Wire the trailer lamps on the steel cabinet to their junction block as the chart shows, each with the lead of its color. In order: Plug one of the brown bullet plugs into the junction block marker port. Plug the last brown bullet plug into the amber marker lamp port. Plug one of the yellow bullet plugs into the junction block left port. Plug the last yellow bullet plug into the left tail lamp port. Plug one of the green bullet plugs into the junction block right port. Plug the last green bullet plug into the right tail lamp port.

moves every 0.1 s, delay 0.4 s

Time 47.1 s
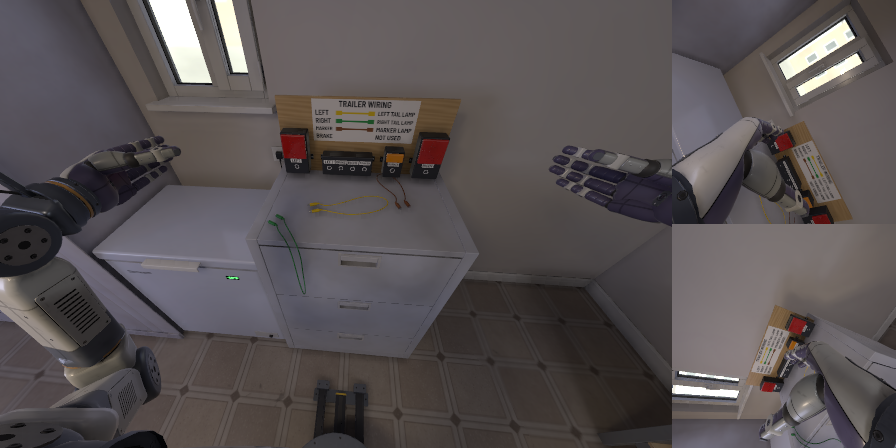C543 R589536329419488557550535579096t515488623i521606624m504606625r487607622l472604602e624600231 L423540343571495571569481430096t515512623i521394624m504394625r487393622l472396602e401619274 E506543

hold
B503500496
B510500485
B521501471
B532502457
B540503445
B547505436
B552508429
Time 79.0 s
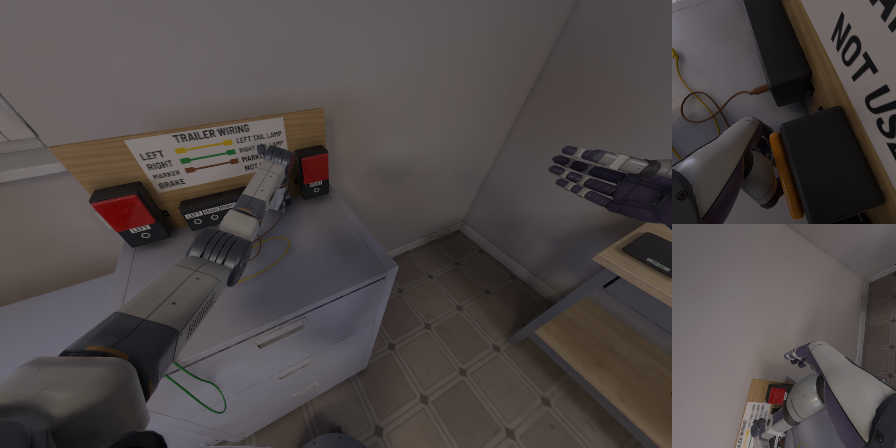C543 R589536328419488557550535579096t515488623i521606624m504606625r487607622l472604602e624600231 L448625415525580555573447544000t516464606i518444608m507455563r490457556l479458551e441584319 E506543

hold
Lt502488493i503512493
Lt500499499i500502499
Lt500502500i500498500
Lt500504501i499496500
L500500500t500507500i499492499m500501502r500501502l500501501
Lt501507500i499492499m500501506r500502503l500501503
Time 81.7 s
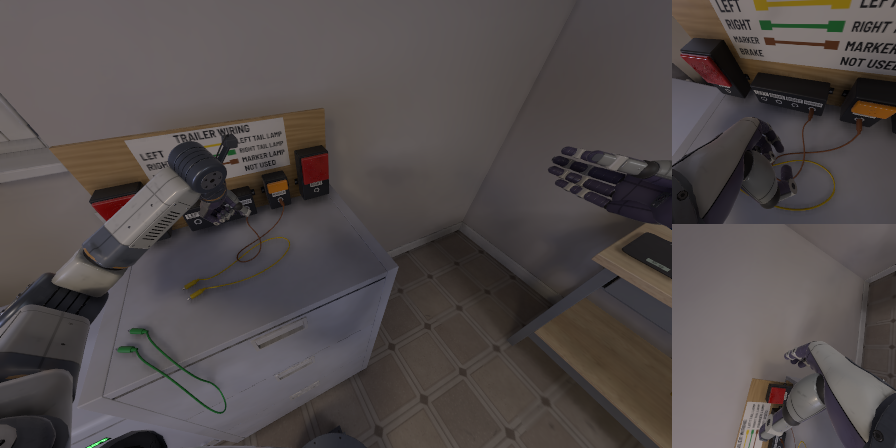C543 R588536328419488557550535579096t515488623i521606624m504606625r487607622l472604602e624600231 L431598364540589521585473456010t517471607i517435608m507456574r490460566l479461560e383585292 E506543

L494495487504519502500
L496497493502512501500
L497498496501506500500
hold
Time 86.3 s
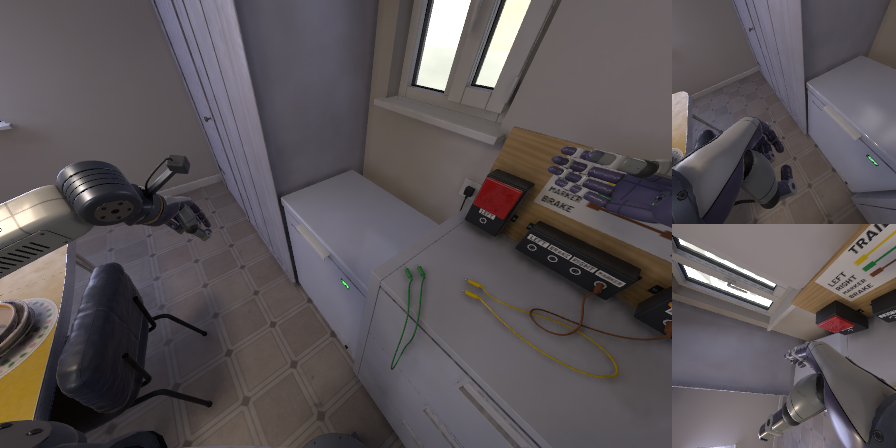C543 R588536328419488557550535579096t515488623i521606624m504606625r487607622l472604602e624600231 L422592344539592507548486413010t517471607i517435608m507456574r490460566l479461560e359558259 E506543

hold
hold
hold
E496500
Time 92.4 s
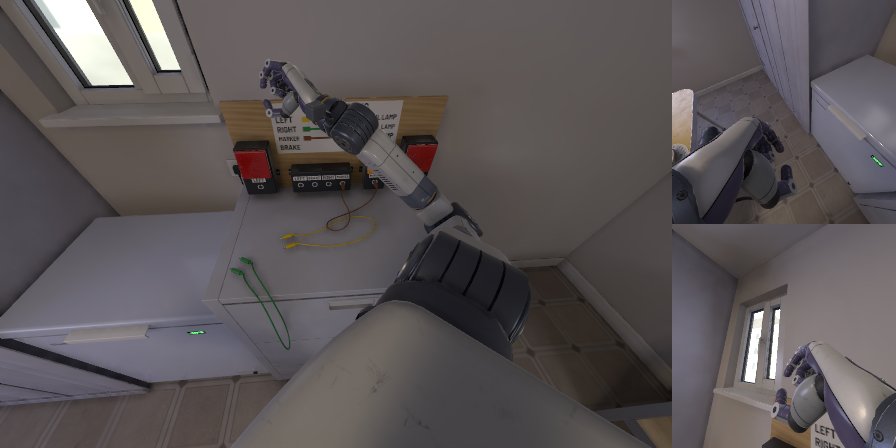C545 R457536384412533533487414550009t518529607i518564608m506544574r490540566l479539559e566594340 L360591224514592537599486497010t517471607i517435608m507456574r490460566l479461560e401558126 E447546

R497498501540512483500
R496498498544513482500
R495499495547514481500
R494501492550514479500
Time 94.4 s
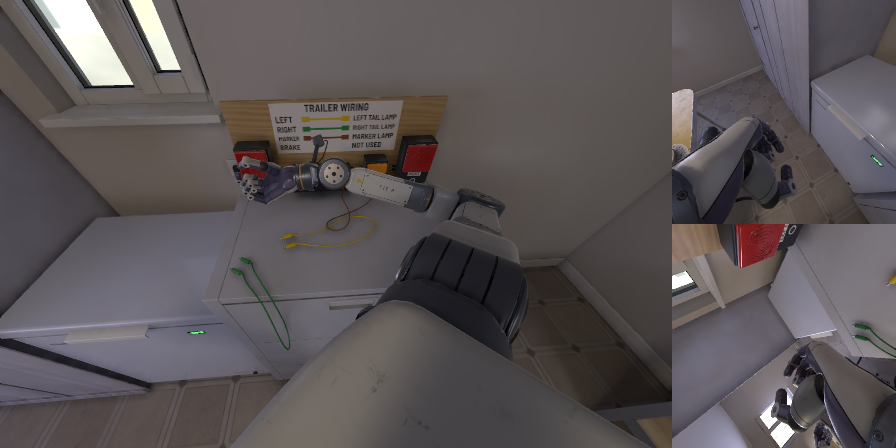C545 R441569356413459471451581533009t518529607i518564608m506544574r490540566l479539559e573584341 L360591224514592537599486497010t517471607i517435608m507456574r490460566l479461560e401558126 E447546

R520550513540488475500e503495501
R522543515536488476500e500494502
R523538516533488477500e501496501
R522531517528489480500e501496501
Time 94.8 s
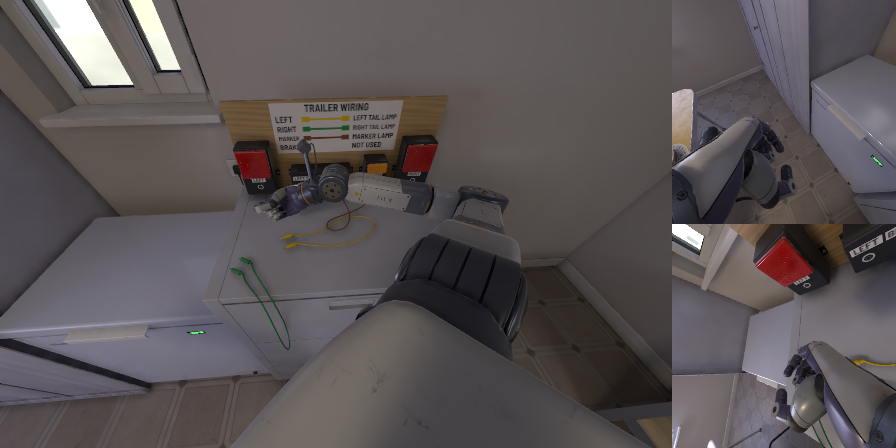C545 R445597356416523451468553579009t518529607i518564608m506544574r490540566l479539559e574582342 L360591224514592537599486497010t517471607i517435608m507456574r490460566l479461560e401557126 E447546

R521526516524491481500e501497501
R519520515520492484500e502498500
R516514513517493486500e501498500
R513511510513495489500e500497501
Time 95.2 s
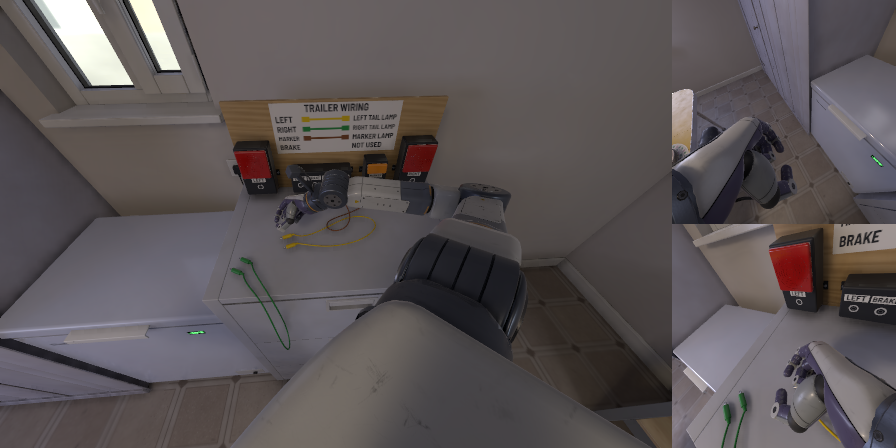C545 R455616363440570462465520592009t518529607i518564608m506544574r490540566l479539559e575580342 L360591224514592537599486497010t517471607i517435608m507456574r490460566l479461560e401558126 E447546

R509508507509497492500e500499501
R506505504505498495500
hold
hold
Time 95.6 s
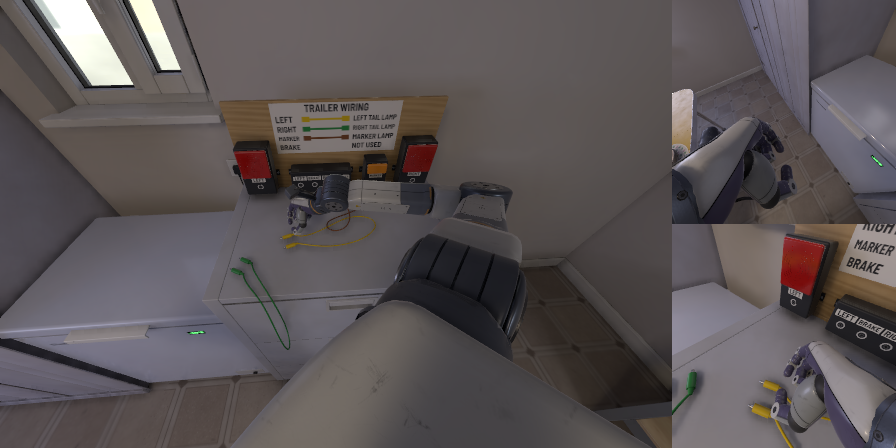C545 R463625369461589478457504590009t518529607i518564608m506544574r490540566l479539559e575579342 L360591224514592537599486497010t517471607i517435608m507456574r490460566l479461560e401558126 E447546

R500500500
hold
hold
R489504496495501498500
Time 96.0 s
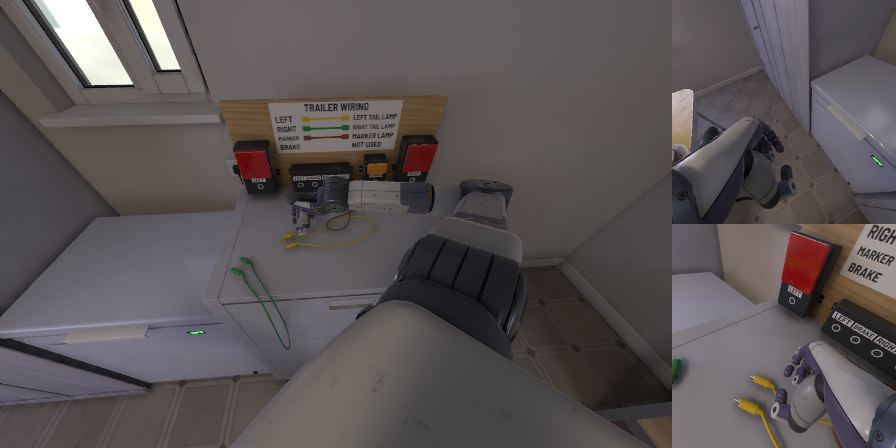C545 R466626371467593483455500589009t518529607i518564608m506544574r490540566l479539559e575577343 L360591224514592537599486497010t517471607i517435608m507456574r490460566l479461560e401558126 E447546

R480509493491502496500
R479514494489503495500
R486517498491503495500
R493514502494502497500
R497509503499500499500
R499505503505500502500
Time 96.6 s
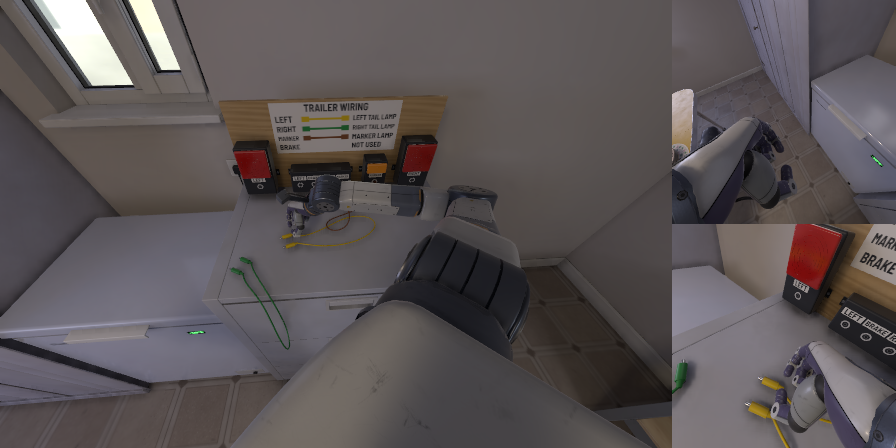C545 R460630369470592474458511590009t518529607i518564608m506544574r490540566l479539559e568585344 L360591224514592537599486497010t517471607i517435608m507456574r490460566l479461560e401558126 E447546

R499504503510500505500
R499504502511500505500e509507490
R500505501510500504500e507508490
R500504501506500503500e504505494
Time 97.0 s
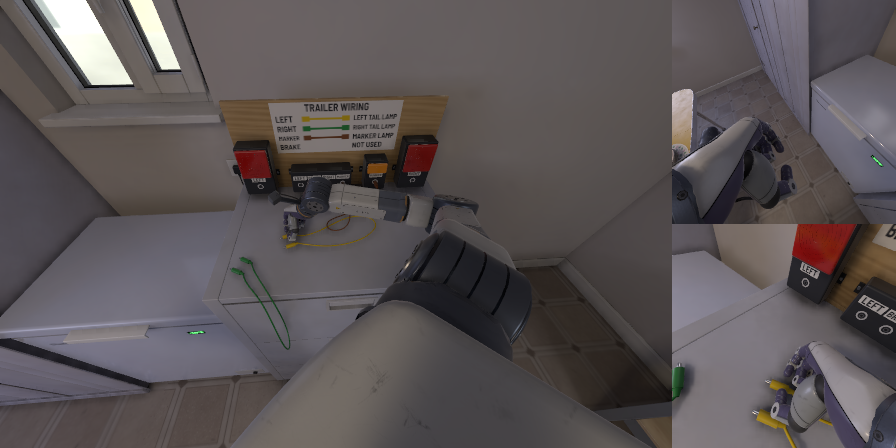C545 R458634369472592471459516590009t518529607i518564608m506544574r490540566l479539559e564589344 L360591224514592537599486497010t517471607i517435608m507456574r490460566l479461560e401558126 E447546

hold
hold
hold
Rt499505500i500495500
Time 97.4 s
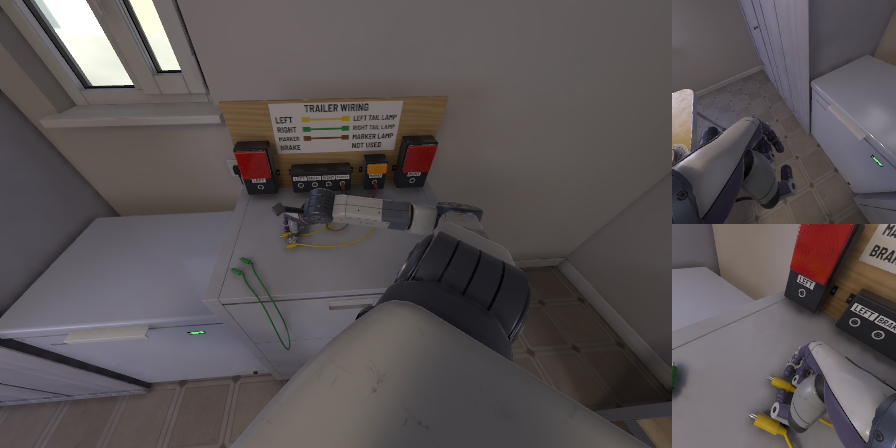C545 R458635371466593484459500591009t518530606i518564607m506544574r490540566l479539559e566592341 L360591224514592537599486497010t517471607i517435608m507456574r490460566l479461560e401558126 E447546

hold
hold
Ri501495500
Rt500500501
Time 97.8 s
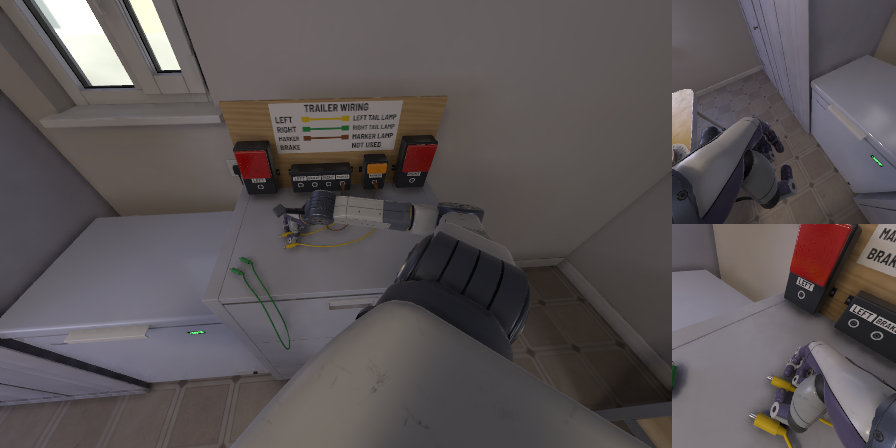C545 R458635371465593485459499591009t518530606i518564608m506544574r490540566l479539559e567592341 L360591224514592537599486497010t517471607i517435608m507456574r490460566l479461560e401558126 E447546

Rt500498500i500499499
Rt500502498i500497498m500500498r500500498l500500499
Rt500506496i501494496m500500497r500500497l500500497
Rm500500497l501500497
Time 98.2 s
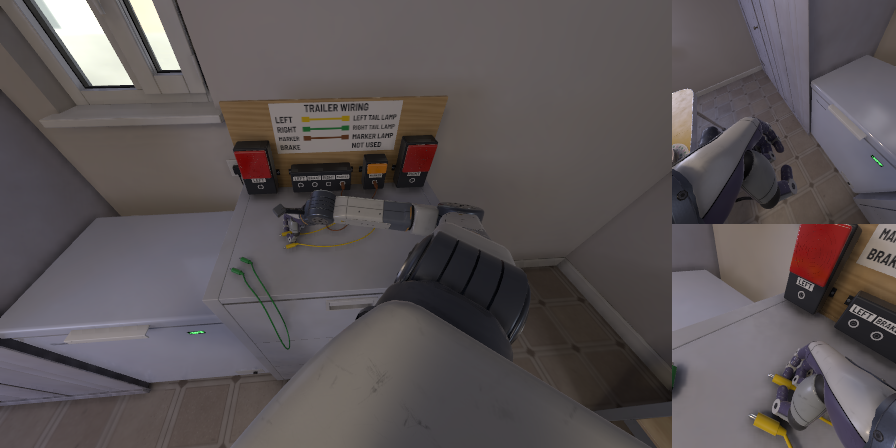C545 R458635371465593485459499591002t518534606i518559608m506543574r490540566l479539559e567592341 L360591224514592537599486497010t517471607i517435608m507456574r490460566l479461560e401558126 E447546

Rt500507497i501493497m500500497r500500497
Rm500500497r500500497l501501498
Rt501507498m500500497l500500498
Rm500500497r500500497l500500498
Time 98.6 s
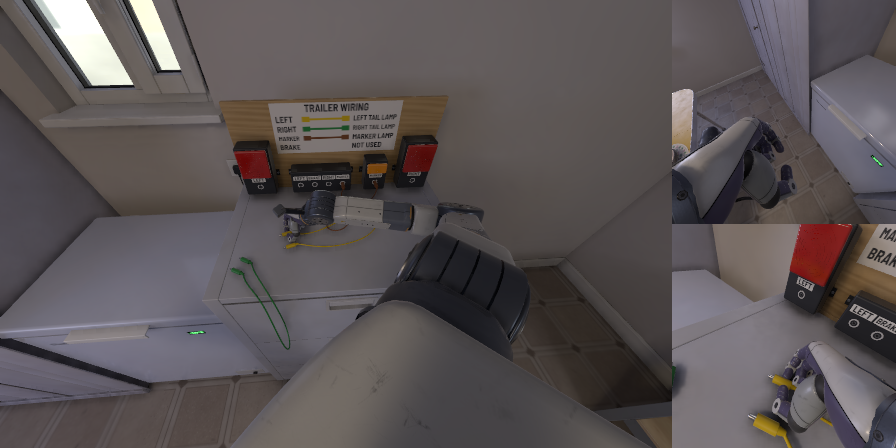C545 R458636371465593485459499591001t518535605i519558606m506544572r490540563l479539557e567592341 L360591224514592537599486497010t517471607i517435608m507456574r490460566l479461560e401558126 E447546

R500500499i501493497m500500497l500500498
R500495500
R501489501500502500500m500500497r500501498l500501498
R501483503500509500500t500504498i501495498m500500497
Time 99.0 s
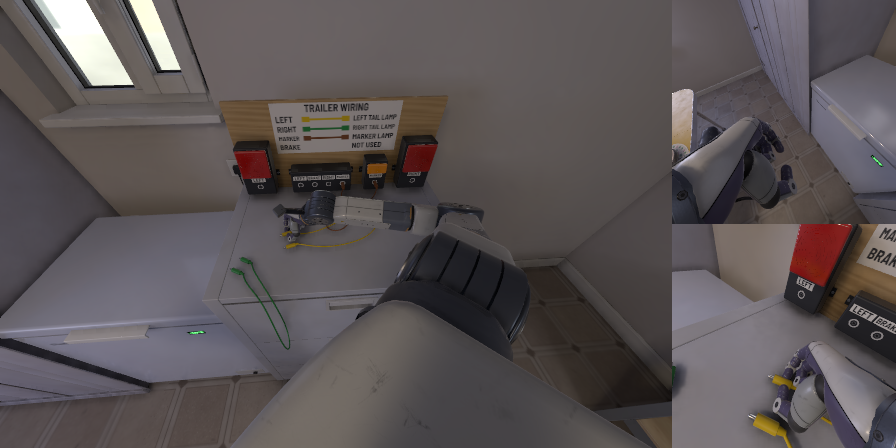C545 R458636371465593485459499591000t518535605i519557607m506544568r490540560l479540555e567592341 L360591224514592537599486497010t517471607i517435608m507456574r490460566l479461560e401558126 E447546

R502482504499517499500t500502499i500497499m500501498
R502482506498524500500r499501499l500501499
R503483509498529500500t501503499i501495498
R504486512497532500500t501504498i501494497m500501499r499502499
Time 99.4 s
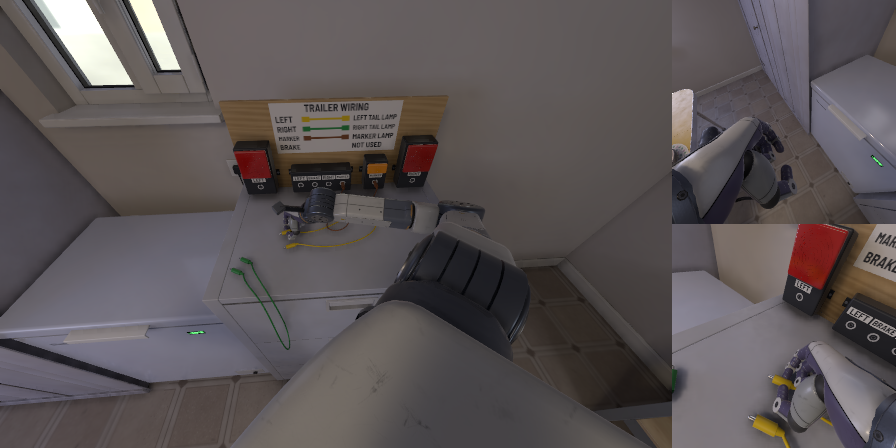C545 R458632371465593487463500593001t518535605i518558607m506544564r491541557l479540552e567591341 L360591224514592537599486497010t517471607i517435608m507456574r490460566l479461560e401558126 E447546

R504488514497532499500t501505498e469514505
R504490515497532499500t500507497i501493496e471501512
R505492516498532500500t501507497e474490517
R506494518498533500500e475486518
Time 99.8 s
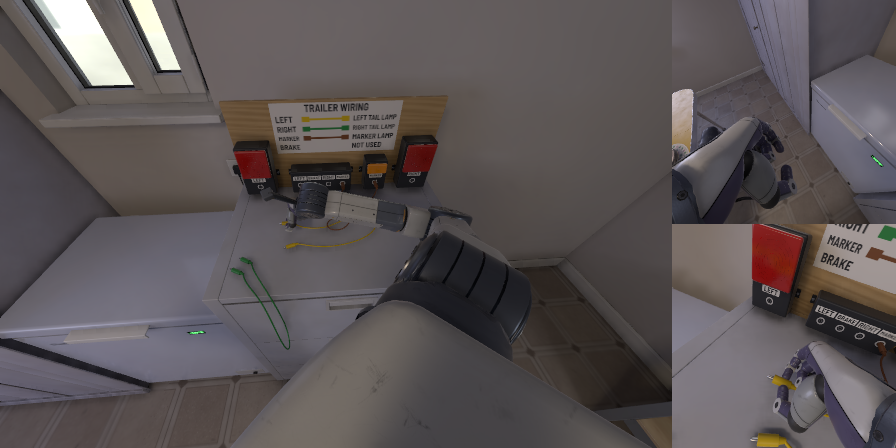C545 R459625375462592498501503600001t518535606i518557608m506545563r490542556l478541551e559598341 L360591224514592537599486497010t517471607i517435608m507456574r490460566l479461560e401558126 E447546

R506496519498533501500t501508497i501492496e474485517
R505497520498532501500i502492496e474484516
R504499520498532501500e474485514
R504501520498532501500t501507497i501493497e474486512
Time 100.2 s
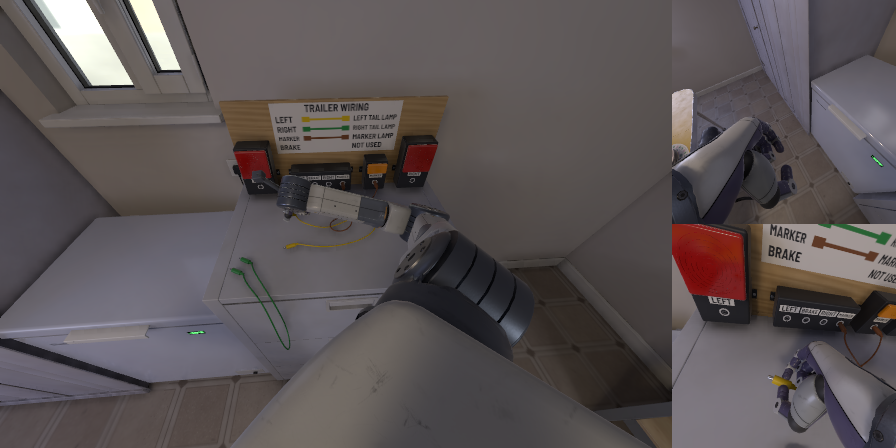C545 R461622382463592512545507589001t518535605i518557607m506545563r490543556l478541551e548596347 L360591224514592537599486497010t517471607i517435608m507456574r490460566l479461560e401558126 E447546

R504502520498532502500t501504499i500495498r500501499e475484512
R503503519499531502500t501505498i500494497e476477513
R502504518499531502500t501504498i501495497e477473513
R502504515499527502500t501504498e479475511
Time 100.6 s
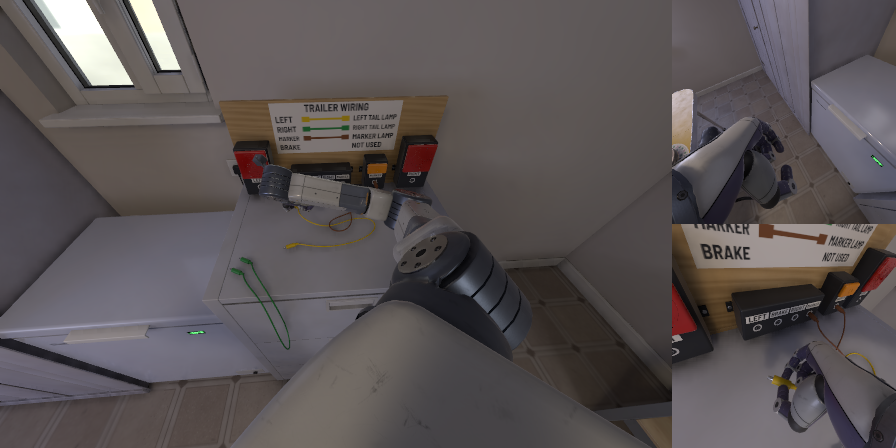C545 R464621391470592525579510560001t517535606i519557608m506545563r490543556l478541551e538590353 L360591224514592537599486497010t517471607i517435608m507456574r490460566l479461560e401558126 E447546

R501504512499522501500t501505498e483482507
R500503509500514501500t501504498i501496498e488489504
R500503508500508501500m500500501r500500501e492494502
R501503506l500500501e498496501
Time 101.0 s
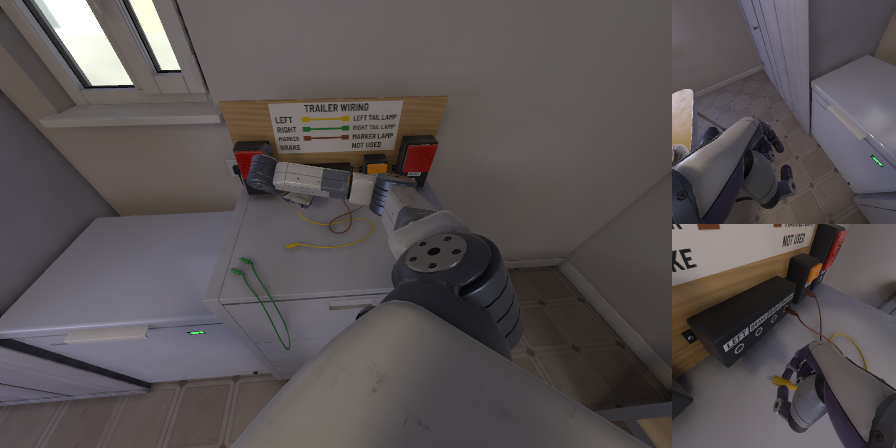C545 R465623398480592534597513522002t518534606i518557608m506545563r490543556l478541551e529580358 L360591224514592537599486497010t517471607i517435608m507456574r490460566l479461560e401558126 E447546

R500502504m500499501r500499501e499496501
R500501503500500500500t501504499e499494502
Re499494502
hold
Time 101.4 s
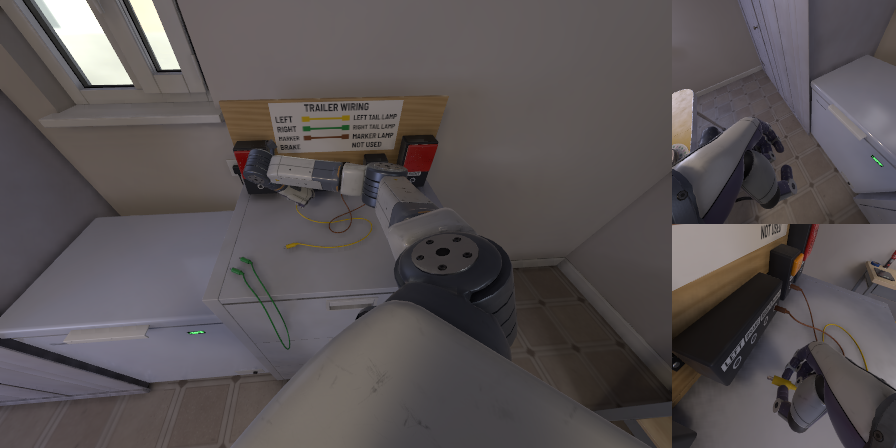C545 R465624402484592536599514508002t518534606i519557608m506545563r490543556l478541551e525577359 L360591224514592537599486497010t517471607i517435608m507456574r490460566l479461560e401558126 E447546

hold
hold
R500501505500501500500
R500501511e495493502
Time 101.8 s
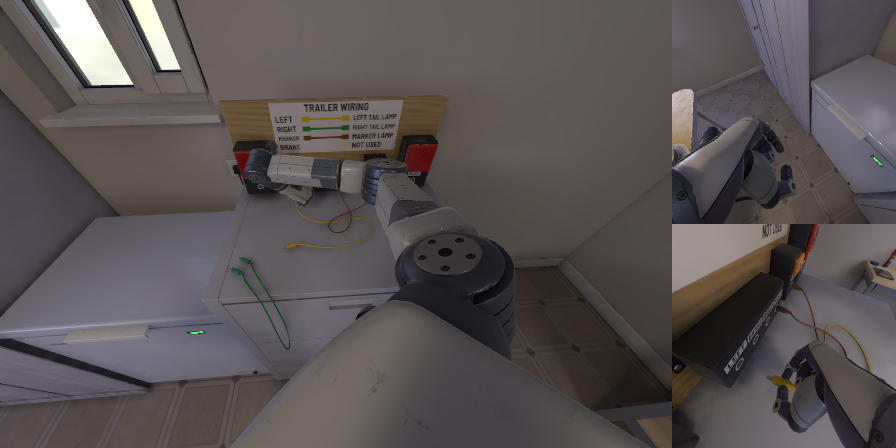C545 R465624403484592536599514508002t518534606i519557608m506544564r490542557l478541552e525575359 L360591224514592537599486497010t517471607i517435608m507456574r490460566l479461560e401558126 E447546

R499500517499501500500e494491502
R499499520499501500500e491492502
R499499517500501500500
R499499514500501500500
R499499510
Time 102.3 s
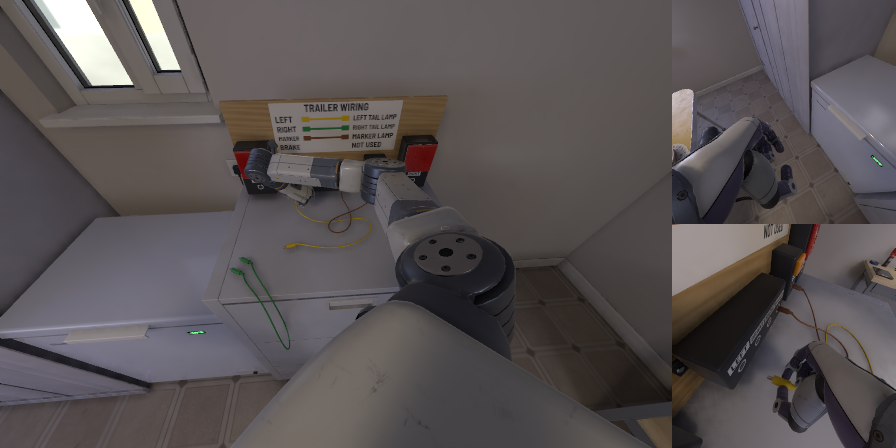C545 R465625406484592536599514507002t518534606i519557608m506544564r490542557l478541552e523573360 L360591224514592537599486497010t517471607i517435608m507456574r490460566l479461560e401558126 E447546

R499500508
R500500506
R500500506
R500500505
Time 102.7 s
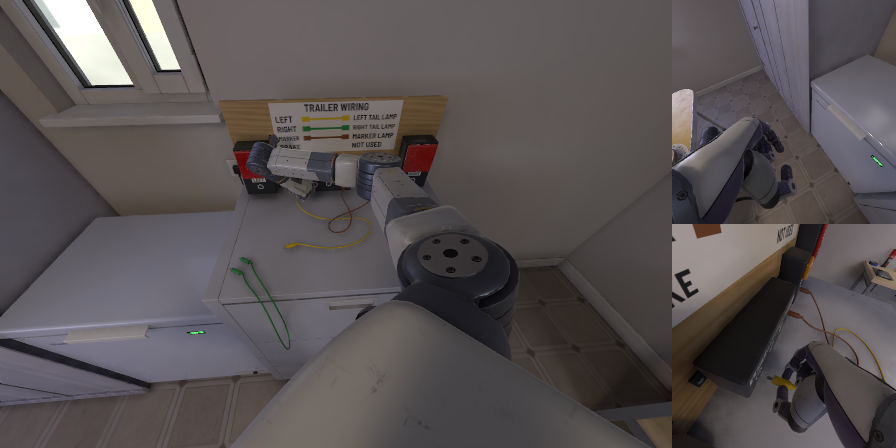C545 R465624412485592536599514505002t518534606i519557608m506544564r490542557l478541552e520571360 L360591224514592537599486497010t517471607i517435608m507456574r490460566l479461560e401558126 E447546

R500500504
R500500503t502505498l501500500
Ri500495498
Rt502507497i501494497r500501499
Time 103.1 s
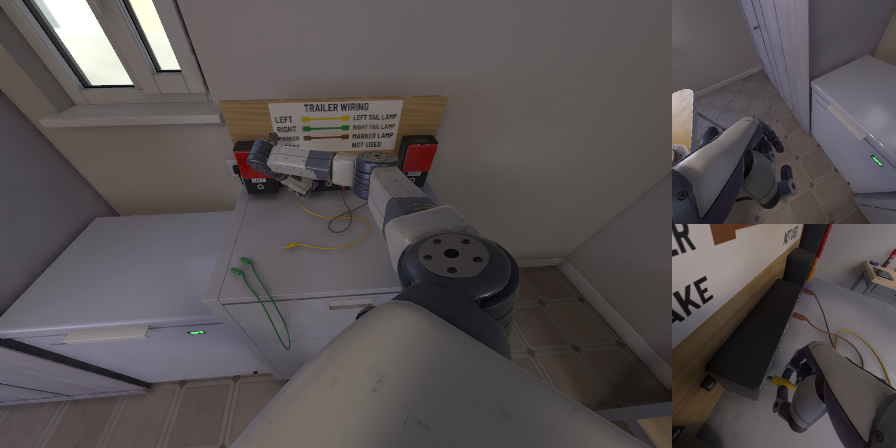C545 R465624415485592536599514505002t518534606i519557608m506544564r490542557l478541552e519571360 L360591224514592537599486497010t517471607i517435608m507456574r490460566l479461560e401558126 E447546

Rm500501499l500500499
Rt502508496i501493496
R500500502500502500500t503513493i503487493m500500501
R499501504500503500500t503520488i504481487m500500501r500500501l501500501
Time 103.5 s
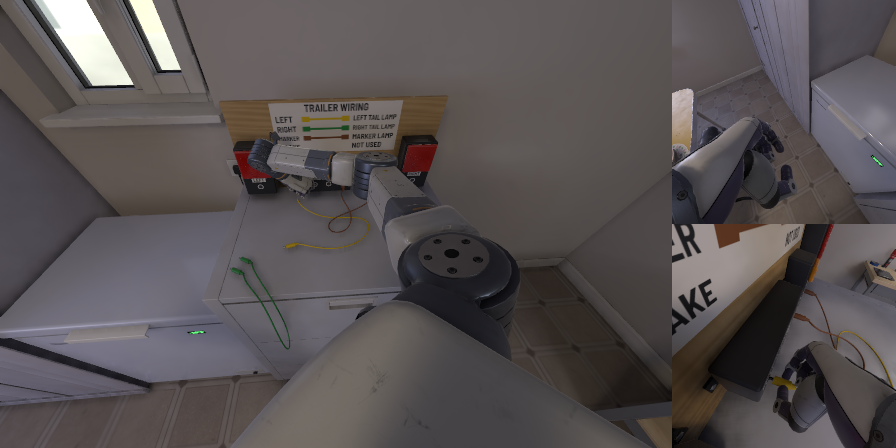C545 R465624416485592536599514505001t518534606i518557608m506544564r490542557l478541552e519571360 L360591224514592537599486497010t517471607i517435608m507456574r490460566l479461560e401558126 E447546

R499501505500504500500t504521487r499500500
R499501506500504500500t504522487i505481487m500500499l501500500
R499500508500504500500r500500499l500500499
R499501509500504500500
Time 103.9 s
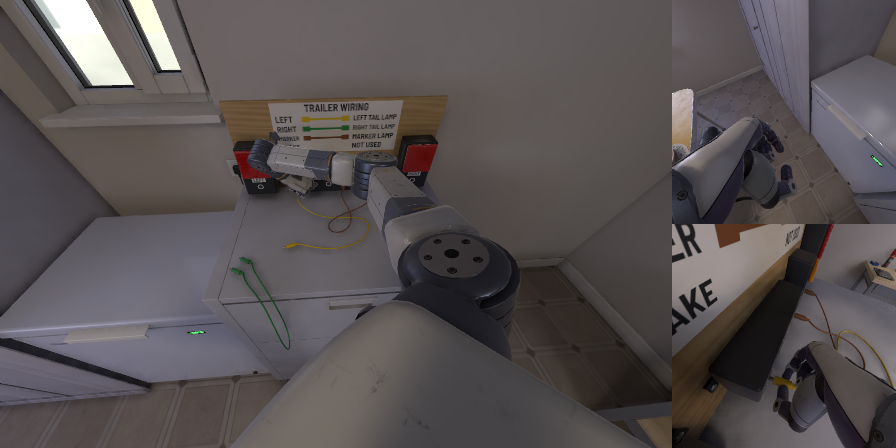C545 R465624416485592536599514504001t518535606i518557608m506545563r490543556l478541551e519571360 L360591224514592537599486497010t517471607i517435608m507456574r490460566l479461560e401558126 E447546

R500501511501504500500i505480486
R500501513
R500501514
R501502513500498500500
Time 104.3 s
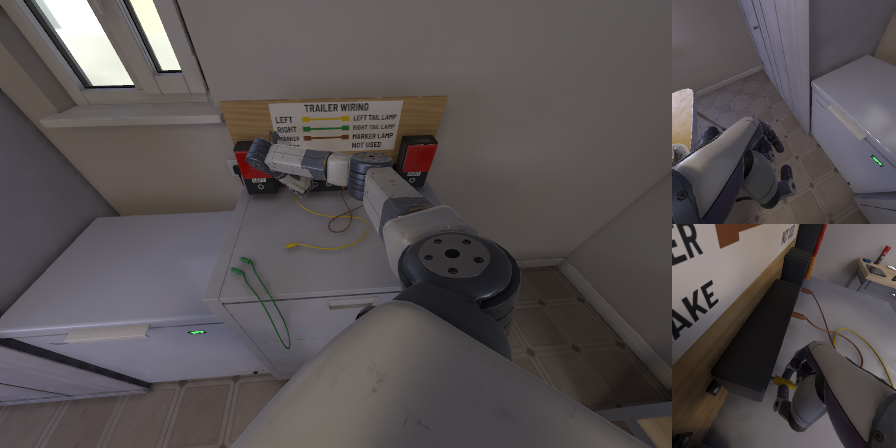C545 R464624417487592537599514499000t517536606i518557608m506545563r490543556l478541551e515571360 L360591224514592537599486497010t517471607i517435608m507456574r490460566l479461560e401558127 E447546

R502501513500496500500t505520487i505479485
R502502513500494500500
R502502509500495500500
R502501503500499501500
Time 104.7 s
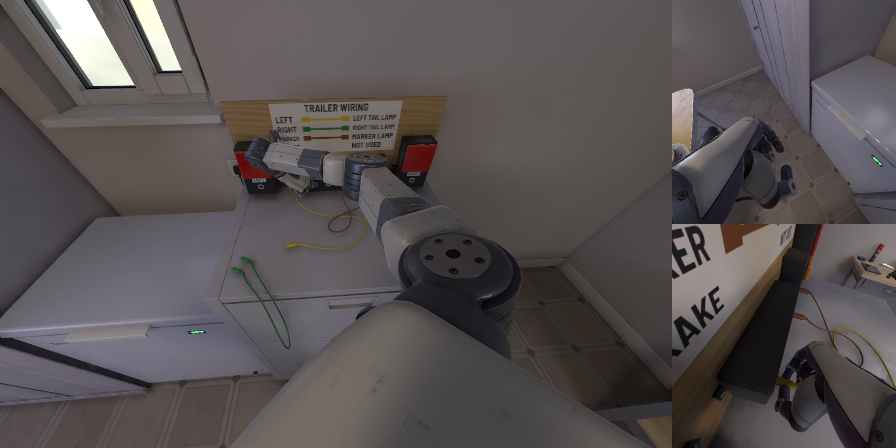C545 R464624419489592538599514496000t516536606i518557608m506545563r490543556l478541551e513571360 L360591224514592537599486497010t517471607i517435608m507456574r490460566l479461560e401558127 E447546

R502501500
R501501498499502500500
R501501498
hold
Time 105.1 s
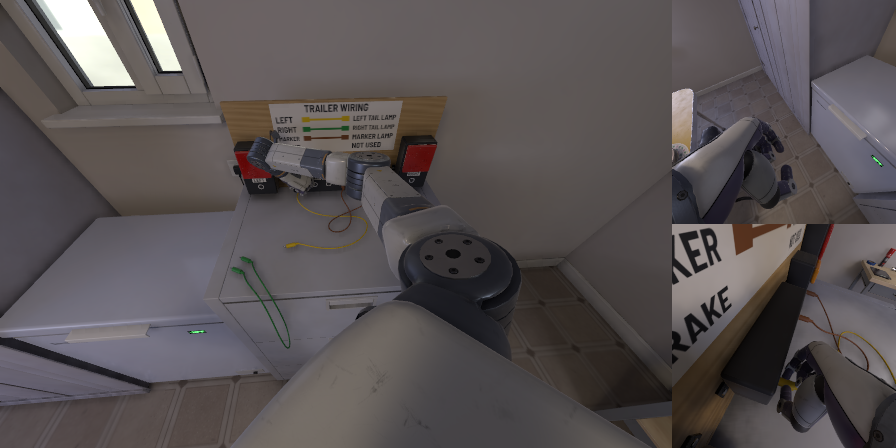C545 R464624420486592537599514503000t514537605i518557608m506545563r490543556l478541551e515571361 L360591225514592537599486497010t517471607i517435608m507456574r490460566l479461560e401558127 E447546

Rt504519488i504482487
Rt505521487i505480486
hold
Rt503516491i503484490
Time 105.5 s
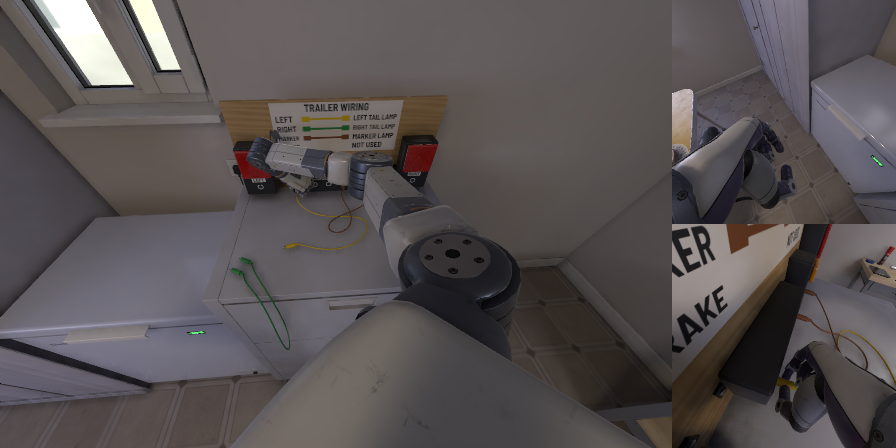C545 R464624418487592537599514501000t515536606i518557608m506545563r490543556l478541551e516571360 L360591224514592537599486497010t517471607i517435608m507456574r490460566l479461560e401558126 E447546

Rt501506497i501494497
Rt500499500i500501500
Rt500497500i499503500
Rt500495500i499505500
Rt501492501i499508499m500499505r500498504l500500503
Rt502493501i500506499m500498507r500499504l500499503
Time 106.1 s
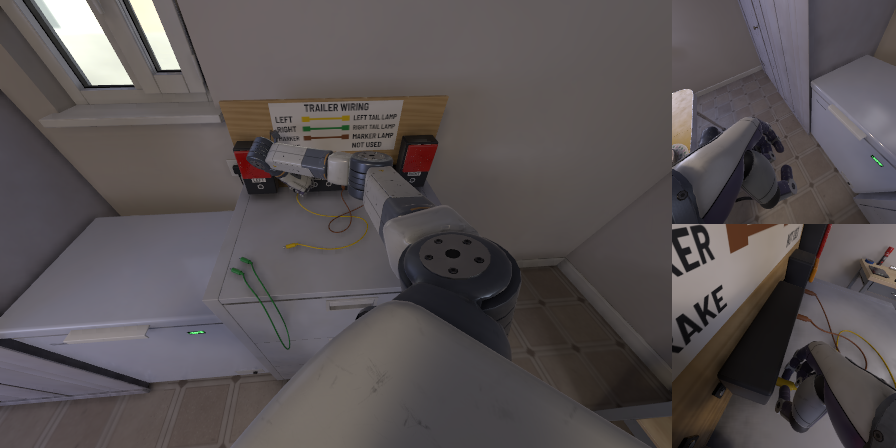C545 R464624418487592537599514501001t515535606i518557608m506545563r490543556l478541551e516571360 L360591224514592537599486497010t517471607i517435608m507456574r490460566l479461560e401558126 E447546

Rt502499500i500503499m500498508r500498507l501498506
R500498499m500500506l500499504
R500492495m500501504r500500503l500500503
R500485490500498500500r500500502l500500502
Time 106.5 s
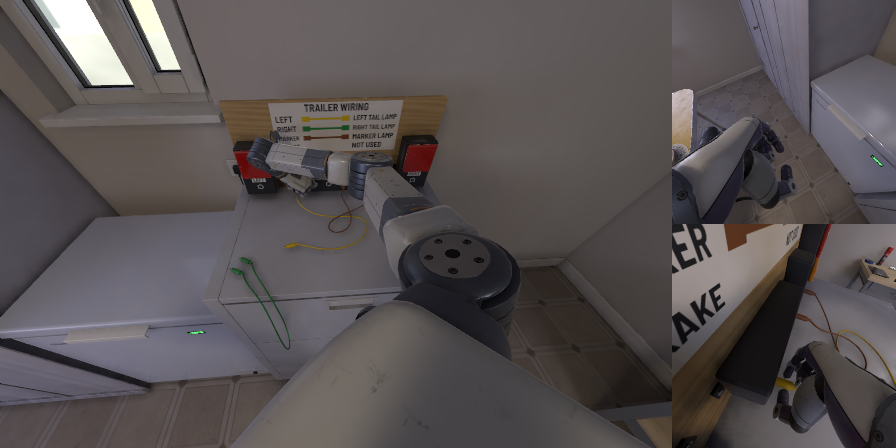C545 R465624418487592537599514501012t516527607i518565608m506543567r490541559l478541553e516571360 L360591224514592537599486497010t517471607i517435608m507456574r490460566l479461560e401558126 E447546

R501483485500490500500r500500502
R503485482500482499500m500500501
R505488477500474498500r500500502l501500501
R505490473501469498500
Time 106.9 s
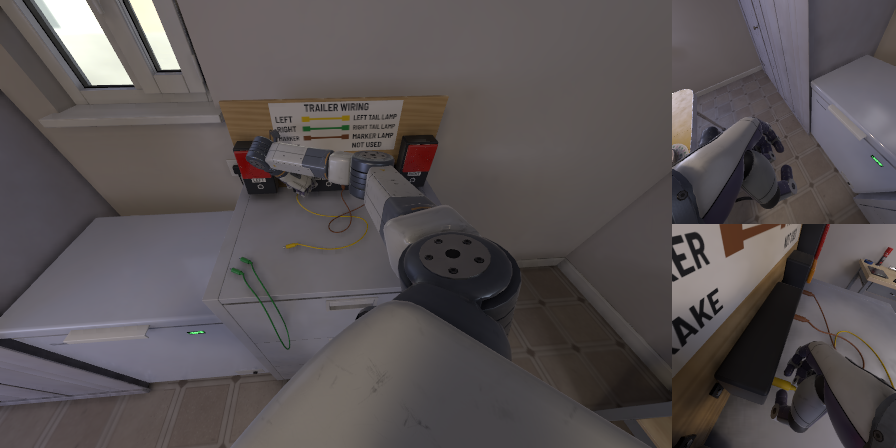C545 R465621416486592537599514502011t517529606i518565607m506544573r490541564l478540558e518570360 L360591224514592537599486497010t517471607i517435608m507456574r490460566l479461560e401558126 E447546

R505492469501468498500
R505494467501467498500l500499501
R505497465501467498500
R505500464501467498500
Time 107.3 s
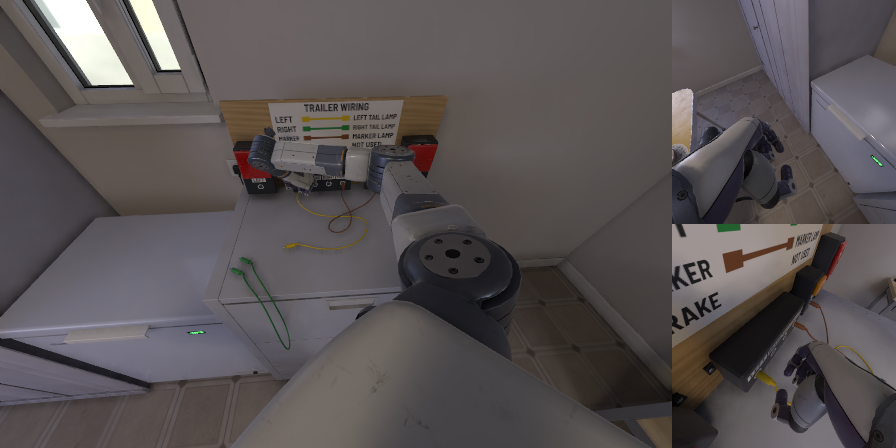C545 R466616406477592531593512535010t517529606i518565607m506543574r490541566l479540559e532567361 L360591224514592537599486497010t517471607i517435608m507456574r490460566l479461560e401558126 E447546

R505502463501467498500
R505504464502467499500
R505507464502467499500
R504508466502467500500
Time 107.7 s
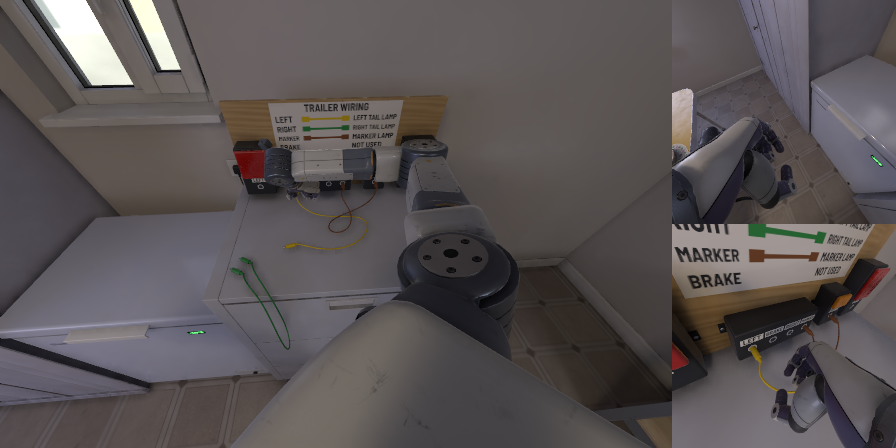C545 R467614392468592520568508573010t517529606i518565607m506543574r490541566l479539560e548563359 L360591224514592537599486497010t517471607i517435608m507456574r490460566l479461560e401558126 E447546

R504509468501467500500
R503511471502467500500
R502512475502468500500
R501513478502468501500
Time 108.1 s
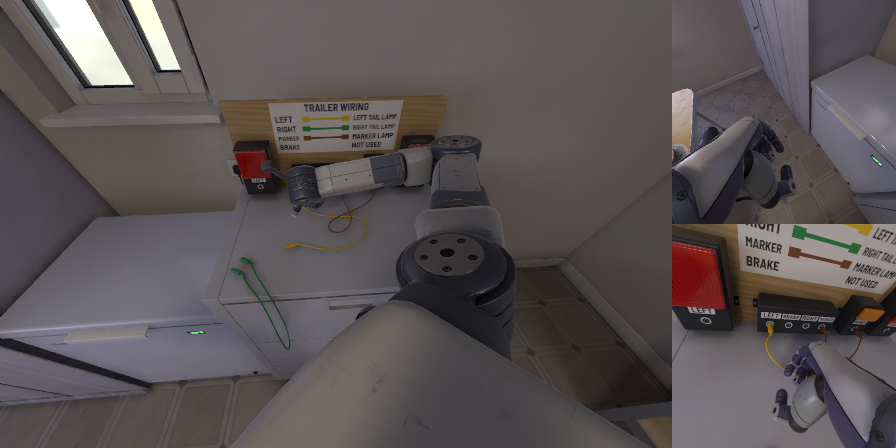C545 R469617377463593507528504596010t517529606i518565607m506543574r490541566l479539560e562559355 L360591224514592537599486497010t517471607i517435608m507456574r490460566l479461560e401558126 E447546

R501512484501472501500
R500510490501477501500
R499509495501486501500
R499509496500492500500
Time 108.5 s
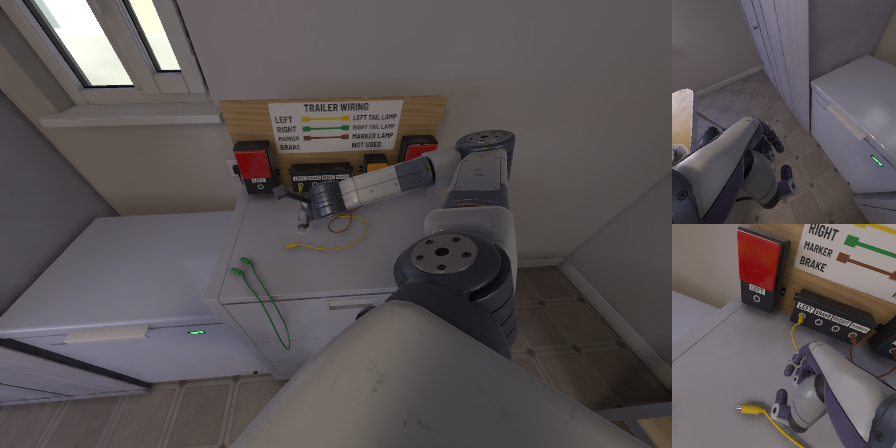C545 R470622365464593492482501598010t517529606i518565607m506543574r490541566l479539560e572555350 L360591224514592537599486497010t517471607i517435608m507456574r490460566l479461560e401558126 E447546

R499507497500497500500
R499505499
hold
hold
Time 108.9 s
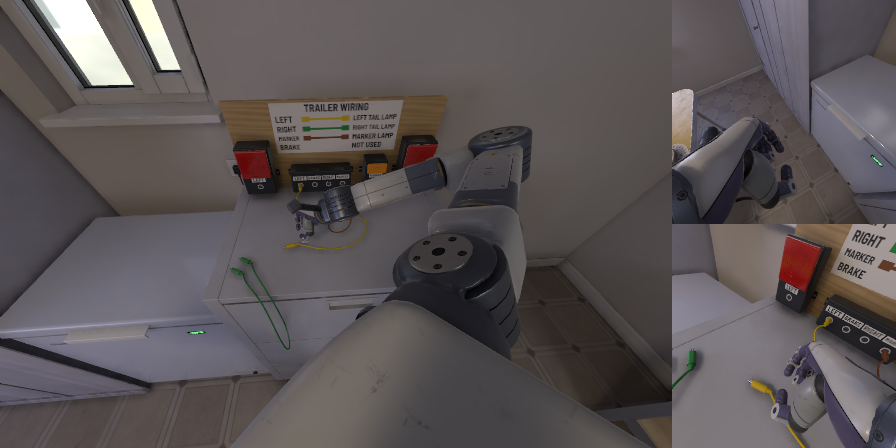C545 R470625362465593485460500592010t517529606i518565607m506543574r490541566l479539560e575553348 L360591224514592537599486497010t517471607i517435608m507456574r490460566l479461560e401558126 E447546

hold
R491502495500503500500
R483505490500505500500
R482511490500506500500
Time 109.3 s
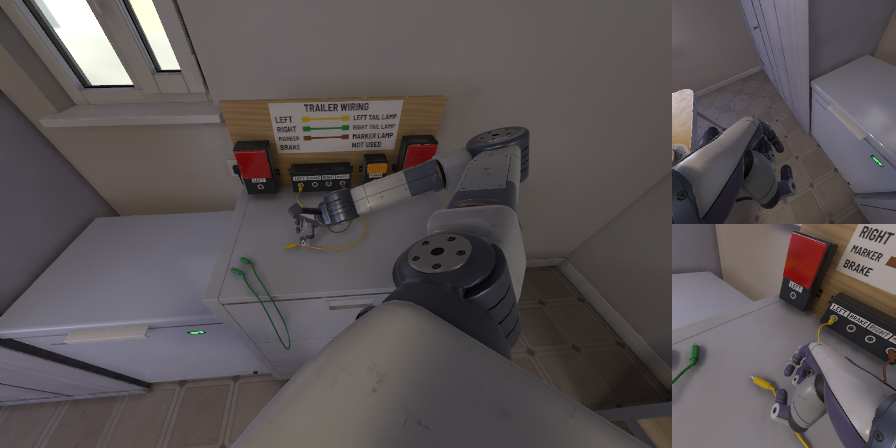C545 R470627361466593485459500591010t517529606i518565607m506543574r490541566l479539560e575553348 L360591224514592537599486497010t517471607i517435608m507456574r490460566l479461560e401558126 E447546

R488515495500506500500
R495516498500504500500
R499514499
R501511500
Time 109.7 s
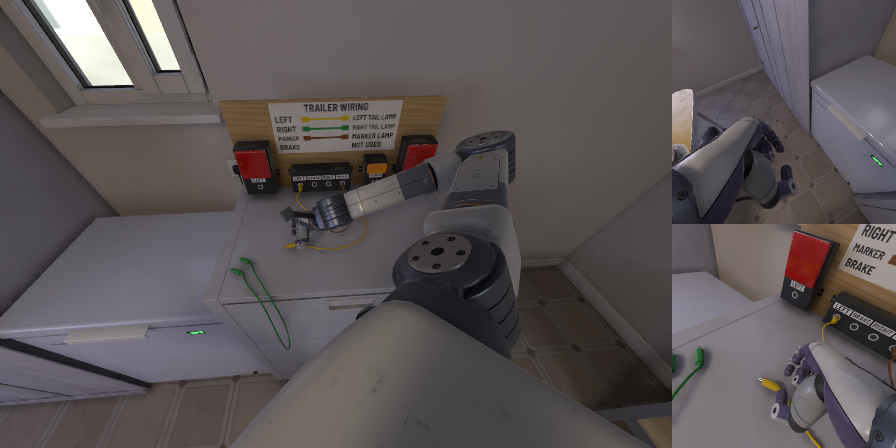C545 R465628359465593486463500593010t517529606i518565607m506543574r490541566l479539560e571556350 L360591224514592537599486497010t517471607i517435608m507456574r490460566l479461560e401558126 E447546

R501508500
R500505500
hold
hold
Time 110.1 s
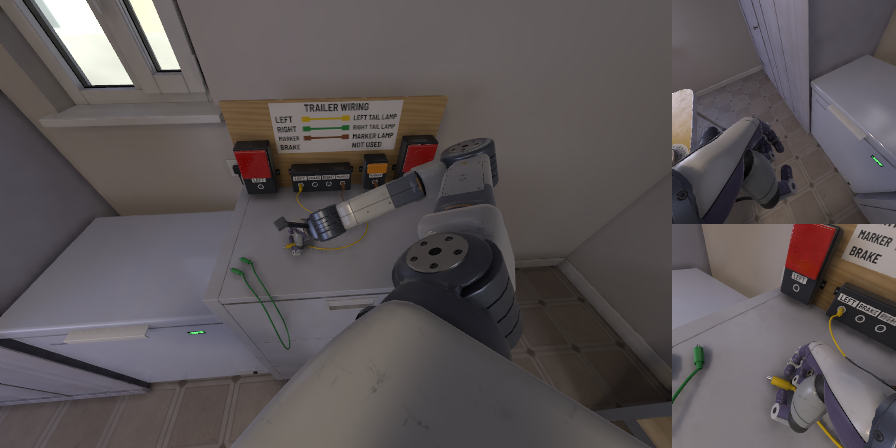C545 R463634358464593488467500594010t517529606i518565607m506543574r490541566l479539560e566561353 L360591224514592537599486497010t517471607i517435608m507456574r490460566l479461560e401558126 E447546

Rt500501501i500499500r500500499
Rt500503500i500497499m500500498r500500498l500501498
Rt501506499i501494498m500500497r500500497l501500497
Rt501508497i501493497m500500497r500500497l501501497
Rt501507498i501494498m500500497r500500497l501501497
Rt500505499m500500497r500500497
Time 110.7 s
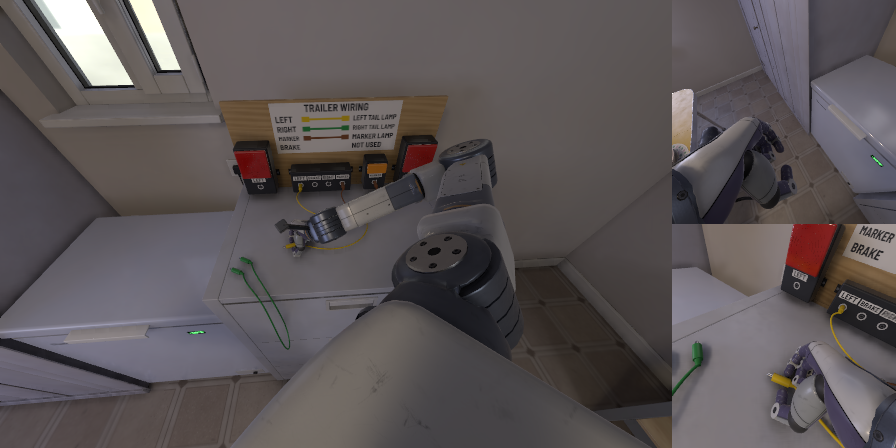C545 R463635358464593488467500594010t517529605i518565607m506543574r490541566l479539560e566562353 L360591224514592537599486497010t517471607i517435608m507456574r490460566l479461560e401558126 E447546

Rt500501501i500498501m500500497r500500497l500500498
Rt500502500i501497500m500500497r500500497l500500498
Rt500503499i501496499m500500497l500500498
Rt500504498m500500497r500501497l500501498
